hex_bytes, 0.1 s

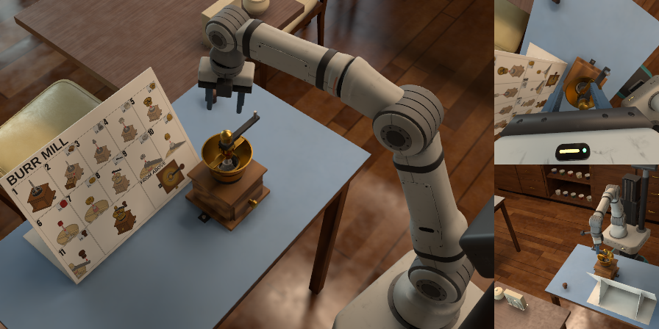R -38 983 901, -6 100 5, 99 6 -9, 54. Camera 1245, 1 80 60, 100 -1 0

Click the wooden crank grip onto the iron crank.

9057FF89F83E8386E2836
